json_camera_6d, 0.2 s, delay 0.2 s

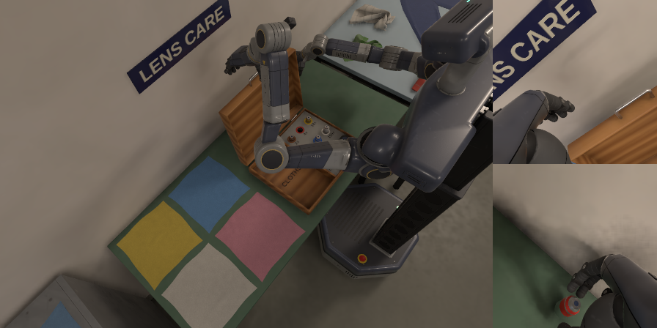R 231 -444 1575, 11 48 87, -83 -44 35, 39, tips 15 20 124, 23 74 125, 6 74 125, -10 40 66, -21 39 60. L 12 -274 991, 11 47 87, 74 54 -39, 96, tips 15 12 123, 21 -106 124, 4 -106 125, -13 -107 122, -28 -104 102. Base. Camera 1224, -11 -47 -87
{"right": {"position": [0.231, -0.444, 1.575], "rotation": [-0.552, 0.759, -0.346, -0.827, -0.443, 0.348], "gripper": 0.039, "thumb": [0.015, 0.020, 0.124], "index": [0.023, 0.074, 0.125], "middle": [0.006, 0.074, 0.125], "ring": [-0.010, 0.040, 0.066], "little": [-0.021, 0.039, 0.060]}, "left": {"position": [0.012, -0.274, 0.991], "rotation": [0.658, -0.693, 0.293, 0.745, 0.543, -0.389], "gripper": 0.096, "thumb": [0.015, 0.012, 0.123], "index": [0.021, -0.106, 0.124], "middle": [0.004, -0.106, 0.125], "ring": [-0.013, -0.107, 0.122], "little": [-0.028, -0.104, 0.102]}, "base": [0.000, 0.000, 0.000]}

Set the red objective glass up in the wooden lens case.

{"right": {"position": [0.231, -0.444, 1.575], "rotation": [-0.552, 0.759, -0.346, -0.827, -0.443, 0.347], "gripper": 0.031, "thumb": [0.015, 0.024, 0.124], "index": [0.023, 0.069, 0.125], "middle": [0.006, 0.070, 0.125], "ring": [-0.010, 0.040, 0.065], "little": [-0.021, 0.039, 0.059]}, "left": {"position": [0.012, -0.274, 0.991], "rotation": [0.658, -0.693, 0.293, 0.745, 0.543, -0.388], "gripper": 0.096, "thumb": [0.015, 0.012, 0.123], "index": [0.021, -0.106, 0.124], "middle": [0.004, -0.106, 0.125], "ring": [-0.013, -0.107, 0.122], "little": [-0.028, -0.104, 0.102]}, "base": [0.000, 0.000, 0.000]}
